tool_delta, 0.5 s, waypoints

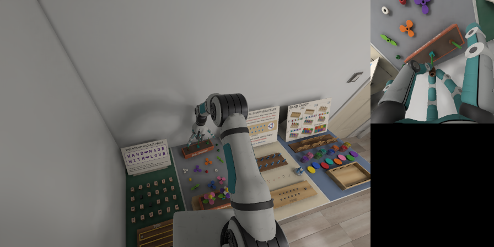R 97 843 663, 0 100 0, -39 0 92, 12, tips 0 -13 146, 97 -31 141, 8 12 147, -8 12 146, -98 -32 141. Base. Camera 1009, 0 73 69, 100 0 0

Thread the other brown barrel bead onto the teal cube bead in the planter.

R500500568500500500488t500503498i500500500m497497498r502497498l500500500 B501500500
